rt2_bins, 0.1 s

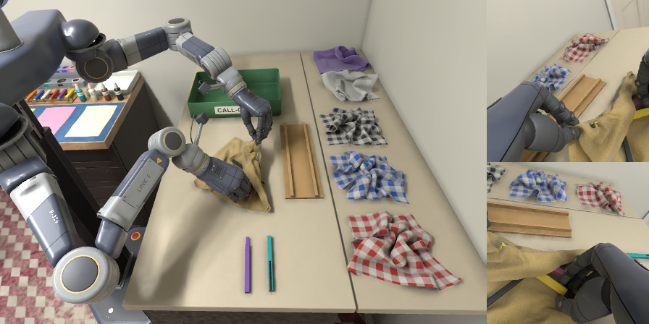R 521 -94 26, 15 34 -93, 91 -41 0, 16, tips 15 31 124, 21 62 125, 4 63 125, -13 63 122, -28 65 109. L 581 30 89, 9 -25 -96, -86 46 -20, 0, tips 17 -40 125, 23 -53 127, 8 -50 126, -12 -47 122, -27 -49 109. Base. Camera 602 -637 641, -7 71 -70, 100 4 -7

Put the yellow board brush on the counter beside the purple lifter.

0 128 129 128 128 128 128 212 128 128 128 128 128 128 128 128 128 128 128 128 128 128 128 128 128 128 128 128 128 254 128 128 128 128 128 128 128 128 128 128 128 128 128 128 128 128 128 128
